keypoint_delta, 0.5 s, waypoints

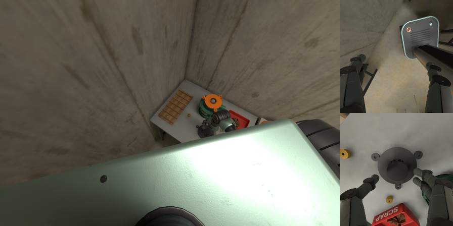R 279 798 249, 0 100 0, -36 0 93, 75, tips 0 -47 146, 12 45 147, -12 45 147. L -273 813 -106, 0 100 0, 100 0 -4, 126, tips 0 75 146, 12 -74 147, -12 -74 147. Base. Camera 867, 0 90 44, 100 0 0

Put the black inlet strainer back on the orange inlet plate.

R502505500502499497499499505t500500500i500501500m500501500 L500500500t500500500i500500500m500500500 B500500500
